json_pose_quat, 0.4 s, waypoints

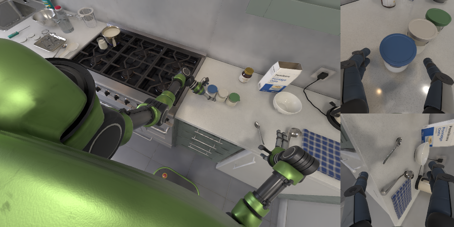R 516 -301 117, 76 0 -65, 65 0 76, 126, tips 0 -75 146, 12 74 147, -12 74 147. L 716 106 43, 58 -54 -61, -68 -73 0, 118, tips 0 68 146, 12 -65 147, -12 -69 147. Camera 89 33 824, 40 24 -89, 52 -86 0
{"right": {"position": [0.516, -0.301, 0.117], "rotation": [0.298, 0.643, 0.640, 0.297], "gripper": 0.126, "thumb": [0.000, -0.075, 0.146], "index": [0.012, 0.074, 0.147], "middle": [-0.012, 0.074, 0.147]}, "left": {"position": [0.716, 0.106, 0.043], "rotation": [0.160, 0.836, -0.327, 0.409], "gripper": 0.118, "thumb": [0.000, 0.068, 0.146], "index": [0.012, -0.065, 0.147], "middle": [-0.012, -0.069, 0.147]}}

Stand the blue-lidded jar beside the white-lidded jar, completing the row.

{"left": {"position": [0.683, 0.136, 0.117], "rotation": [0.160, 0.836, -0.328, 0.410], "gripper": 0.126, "thumb": [0.000, 0.075, 0.146], "index": [0.012, -0.074, 0.147], "middle": [-0.012, -0.074, 0.147]}}
